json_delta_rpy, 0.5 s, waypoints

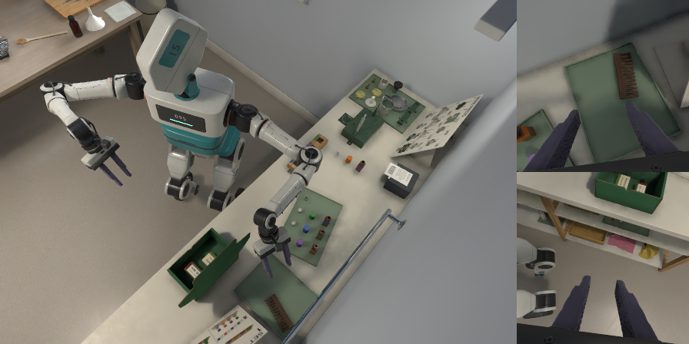R 411 -143 222, 12 45 -88, 97 -26 0, 39. L 533 540 147, 31 39 -87, 77 -63 0, 74. Base. Camera 909 484 1487, -48 -9 -87, -30 95 7

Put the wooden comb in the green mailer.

{"right": {"position": {"x": 0.1, "y": 0.0, "z": -0.2}, "rotation": {"roll": 0.0, "pitch": 0.1, "yaw": 0.0}}, "left": {"position": {"x": 109.0, "y": 27.4, "z": -43.3}, "rotation": {"roll": 1.4, "pitch": -1.1, "yaw": -2.5}}, "base": {"forward": -0.1, "left": 0.0, "turn_left": 0.0}}
